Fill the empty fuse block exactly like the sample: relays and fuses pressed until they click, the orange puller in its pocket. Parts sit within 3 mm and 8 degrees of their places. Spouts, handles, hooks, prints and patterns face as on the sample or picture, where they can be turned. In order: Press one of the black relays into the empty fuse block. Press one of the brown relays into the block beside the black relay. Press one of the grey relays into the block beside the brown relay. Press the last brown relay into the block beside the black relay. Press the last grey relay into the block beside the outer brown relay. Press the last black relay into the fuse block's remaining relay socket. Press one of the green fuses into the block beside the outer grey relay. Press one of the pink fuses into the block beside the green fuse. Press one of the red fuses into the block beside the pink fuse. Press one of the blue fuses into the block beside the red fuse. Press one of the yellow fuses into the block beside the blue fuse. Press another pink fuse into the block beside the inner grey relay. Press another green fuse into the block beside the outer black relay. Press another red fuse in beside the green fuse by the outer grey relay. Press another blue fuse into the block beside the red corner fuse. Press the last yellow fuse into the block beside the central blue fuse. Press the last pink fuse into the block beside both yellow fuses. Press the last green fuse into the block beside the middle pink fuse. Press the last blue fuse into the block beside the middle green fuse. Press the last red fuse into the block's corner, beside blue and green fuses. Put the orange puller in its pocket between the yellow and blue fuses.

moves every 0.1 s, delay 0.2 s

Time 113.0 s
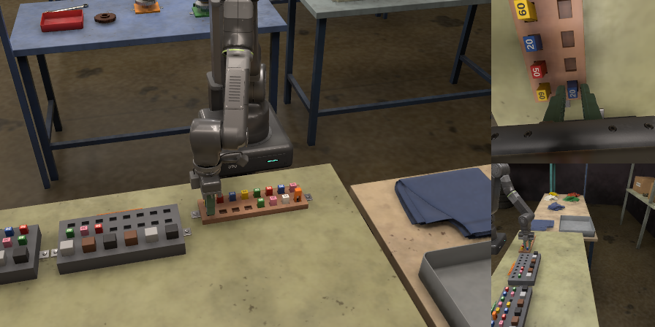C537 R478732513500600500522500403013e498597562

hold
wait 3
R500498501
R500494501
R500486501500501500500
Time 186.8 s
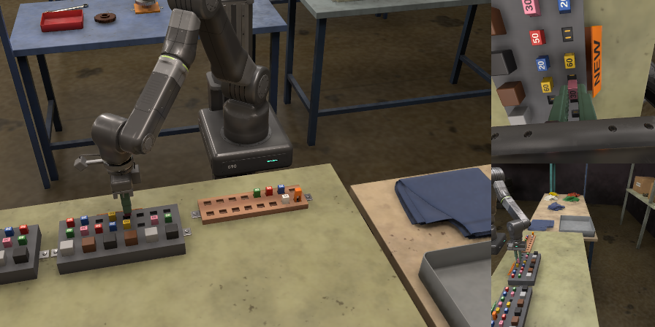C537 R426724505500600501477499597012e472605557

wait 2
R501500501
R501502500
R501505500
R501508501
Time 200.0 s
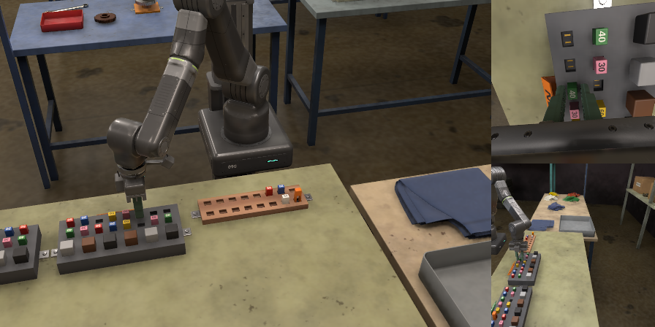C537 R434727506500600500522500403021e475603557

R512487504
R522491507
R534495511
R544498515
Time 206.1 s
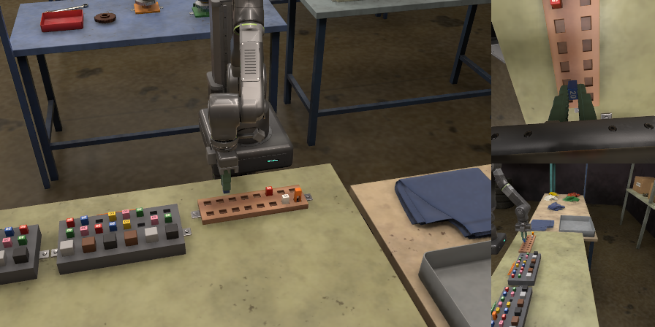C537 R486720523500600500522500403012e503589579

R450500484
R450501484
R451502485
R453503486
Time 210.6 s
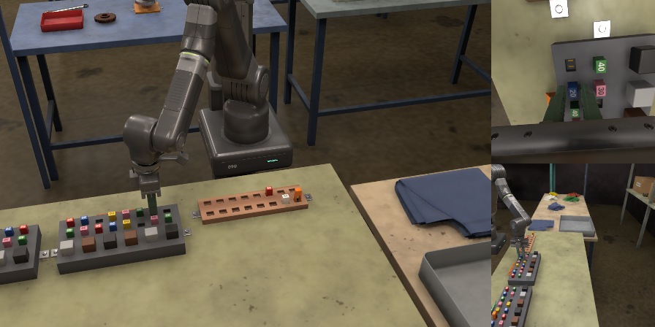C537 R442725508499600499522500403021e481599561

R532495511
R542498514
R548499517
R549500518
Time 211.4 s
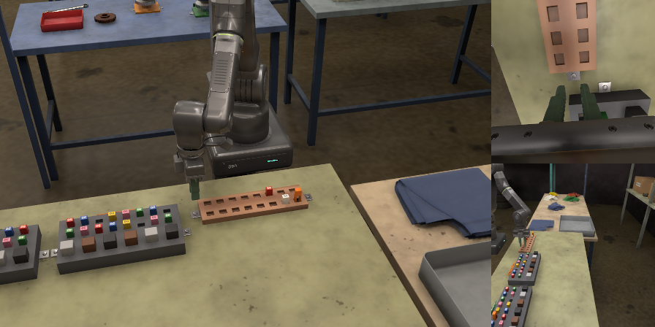C537 R474722519499600499522500403021e498591574

R550500518
R550501517
R549503517
R547505516
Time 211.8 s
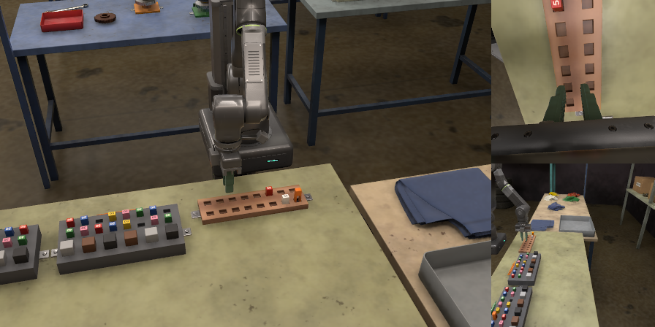C537 R493722525499600499522500403021e505589580

R540509514
R531511510
R519509506
R509505503
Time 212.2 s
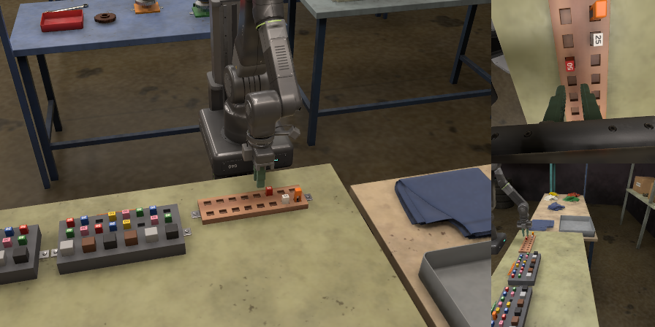C537 R512724532499600499522499403021e512588583

hold
hold
hold
hold
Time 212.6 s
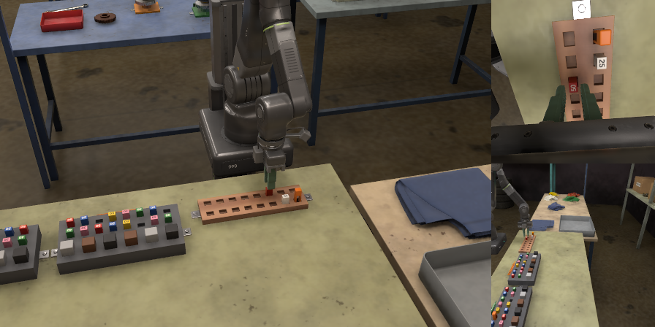C537 R518727534499600499522500403021e515589582

hold
R499499500
hold
hold
hold
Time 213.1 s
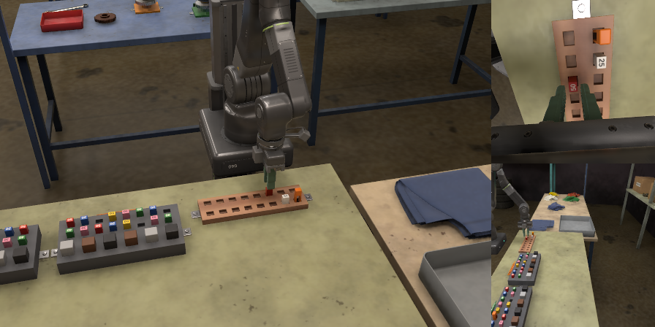C537 R517727534500600499522499403021e515589582

R500501500
R500503500
R500506500
R500509501
R500510501
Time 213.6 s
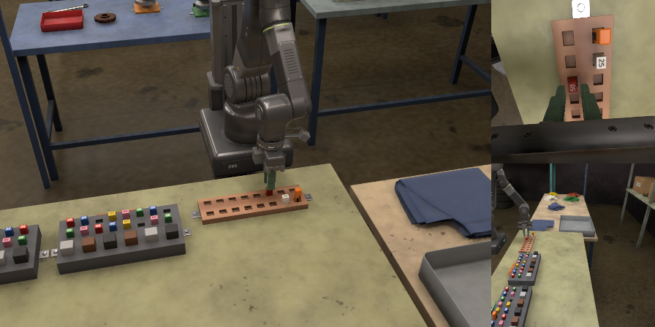C537 R517728533500600499522500403021e516590581

R499510501500500500479
R499507500
R500504500
hold
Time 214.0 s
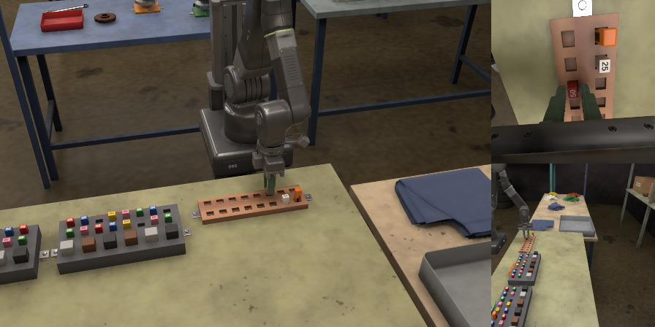C537 R517732534499600500522500403021e517591577

hold
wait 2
R500498501
R500494501
R499486500500501500500
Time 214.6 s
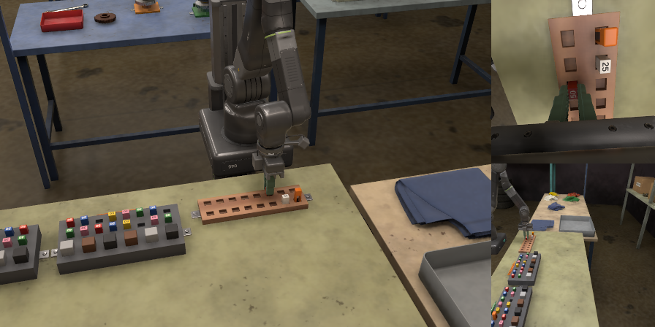C537 R517732533499600499522500403012e518591576

R498478500500503500500
R493475498500509500500
R486477496500517500500
R478485493500529500500
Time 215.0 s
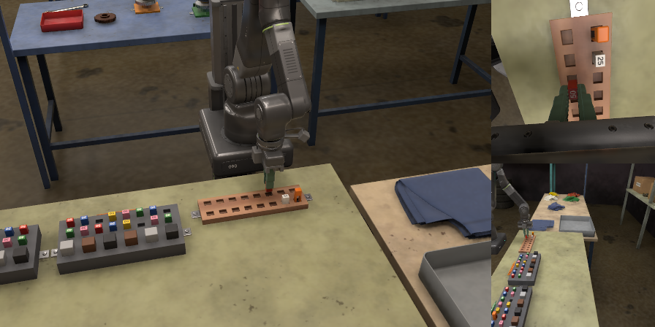C537 R517725533499600499519499402012e515589582

R472493491500538500500
R468498489501543500500
R466500488501545500500
R465501489500546501500
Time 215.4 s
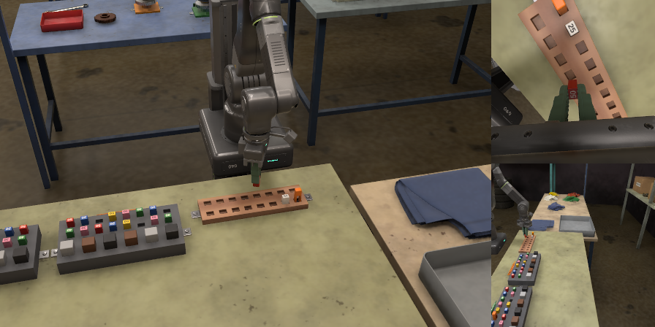C537 R505720529500600500465500406012e509588585

R466500489500547501500
R466499489500547501500
R466499489500546501500
R466500489500546501500
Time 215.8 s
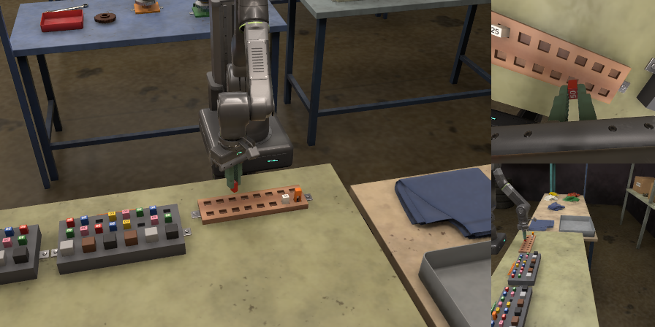C537 R492720525500600501417501444012e505589581

R466500489500547501500
R466500488500547501500
R466499489499546500500
R466500489500546500500
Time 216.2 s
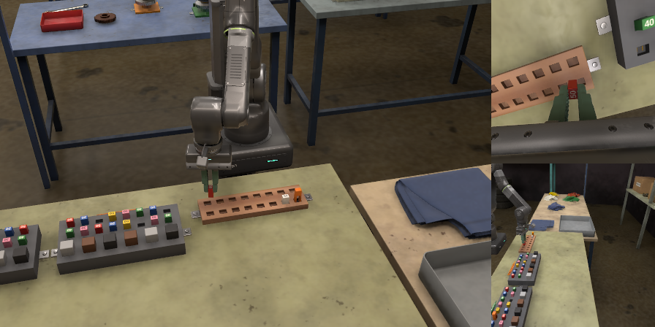C537 R477720519500600501401500510012e499591575

R467500489500546501500
R467501489500546501500
R469503490500544501500
R473506491500537500500
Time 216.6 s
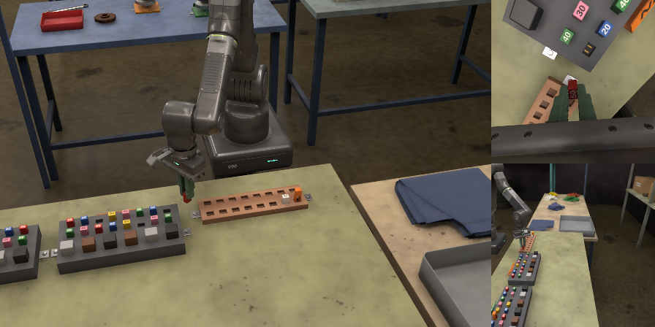C537 R460720514500600501436500577012e491594569

R479507493500529500500
R488505496499518501500
R495503499499508501500
R499501501500503500500
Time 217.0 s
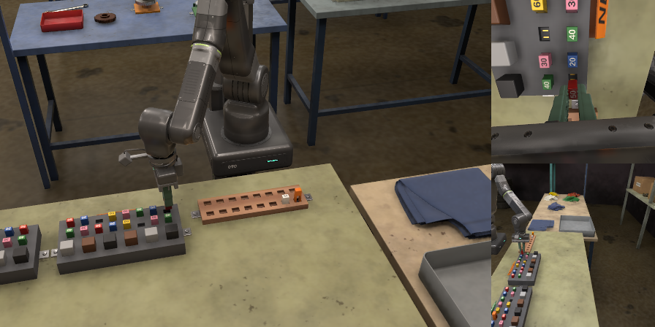C537 R451723510501600501473499596012e486597564

R500500501500501500500
hold
hold
hold
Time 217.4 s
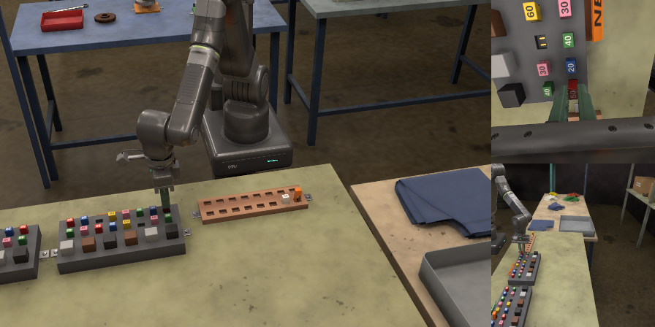C537 R450724510501600500478500597012e485598563

hold
R502499502
hold
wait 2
R501500501
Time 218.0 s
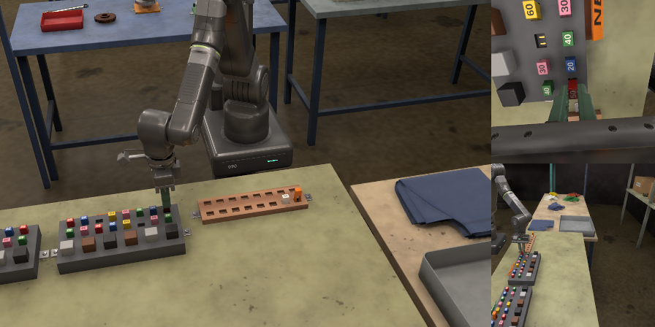C537 R451724510500600500478500597012e485597563

R500502501
R500505501
R501508501
R501510501
R501512501
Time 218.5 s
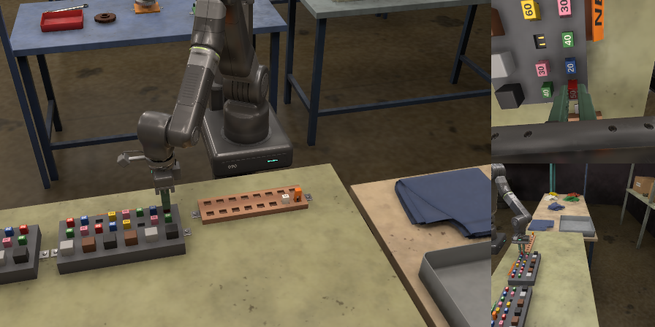C537 R451726510500600500478500597012e485598562

R500513501
R500516501
R500500500
hold
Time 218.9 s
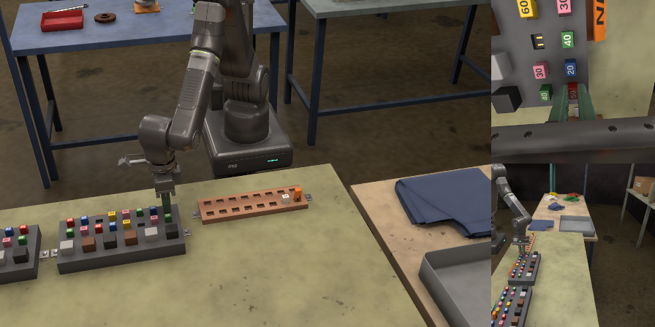C537 R451727510500600500478500597012e484599561

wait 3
R500500500499500500510
R500500500499500500509
hold
hold
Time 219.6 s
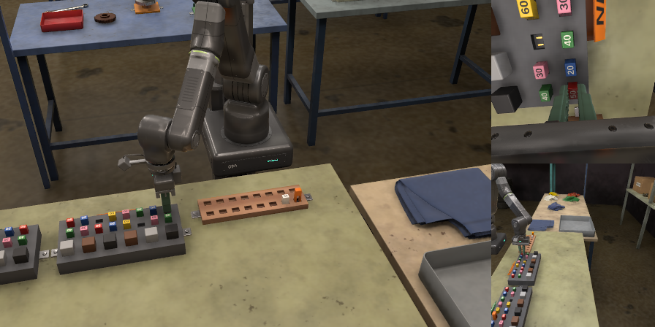C537 R451727510501600500478500597012e484599561

hold
hold
hold
R501497501
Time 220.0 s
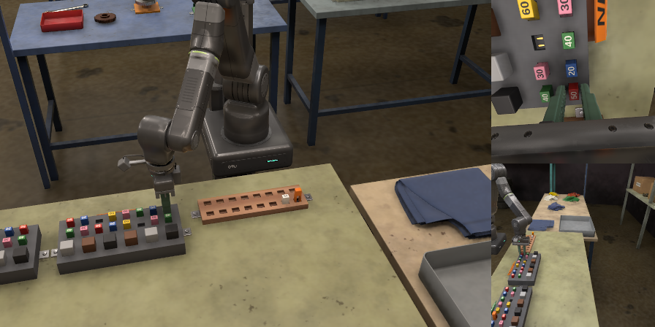C537 R450728510501600500478500597021e484599561

R501495501
R503490501
R506485502
R515484504
R525488506
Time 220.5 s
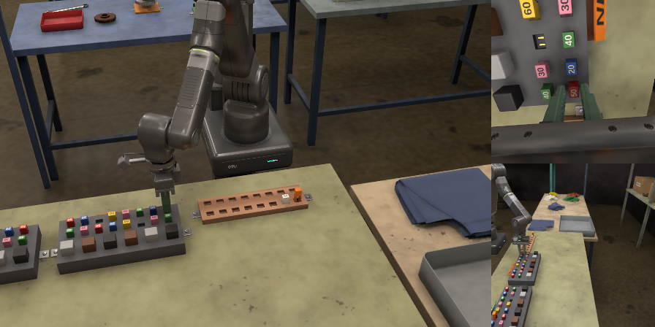C537 R451726510501600500478500597021e485598562

R538493508
R548497510
R554499511
R555500512500500500500
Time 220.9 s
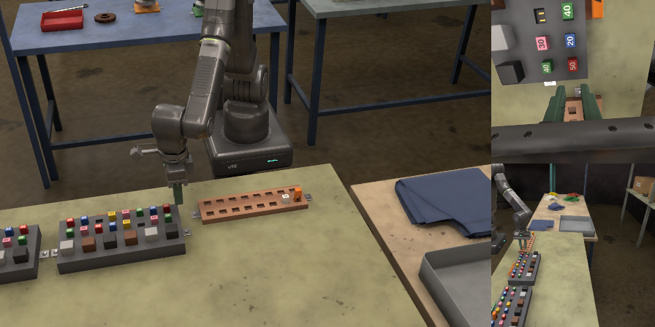C537 R461721512500600500478501597021e491594568

R555500512
R555499511
R555499511
R555500512
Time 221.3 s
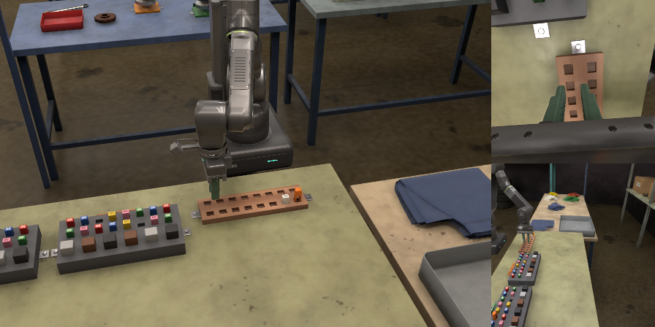C537 R487721517500600500477500597021e504590575

R555500512
R555500511
R555500510500500500500
R553501510
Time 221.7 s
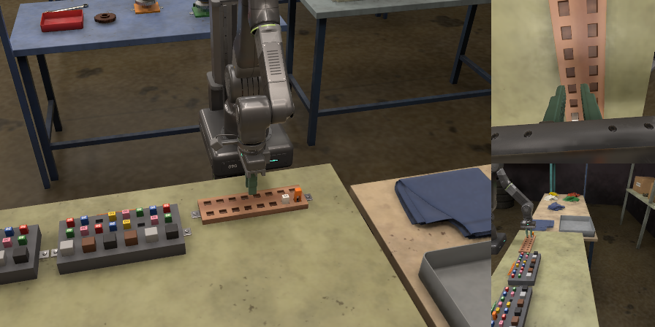C537 R508721521500600500478500597021e510589579

R545503509
R536504507
R524504504
R512502502
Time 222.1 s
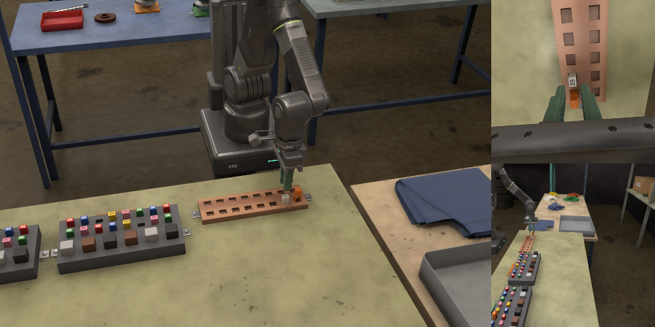C537 R530721526499600499477500597021e519590582

R504501501
hold
hold
hold
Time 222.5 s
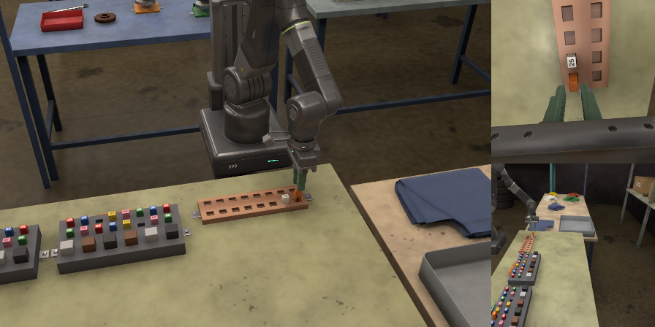C537 R537723527500600500477500597021e522590581

hold
hold
R498500500
hold
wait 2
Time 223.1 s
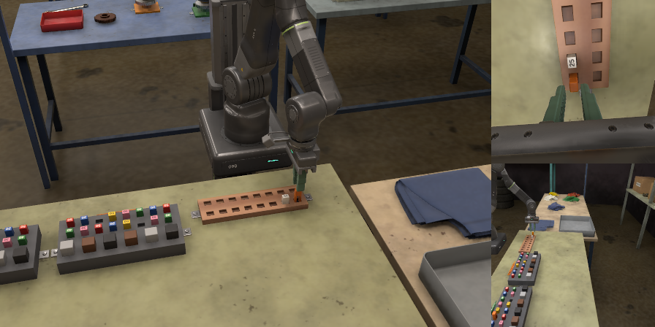C537 R536723527500600500478500597021e522590581

R500501501
R500503501
R500506501
R500510501
R499512501
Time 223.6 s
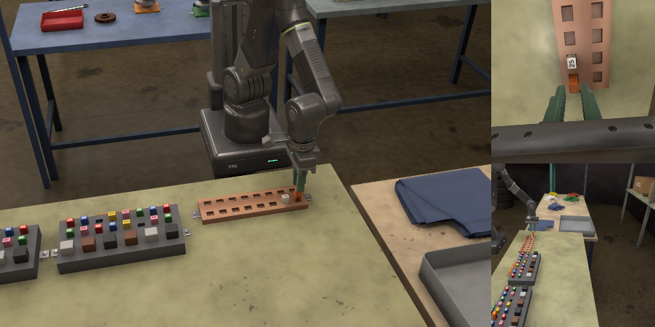C537 R536724527500600500477500597021e522591581

R499511501500500500479
R499508501
R500504500
hold
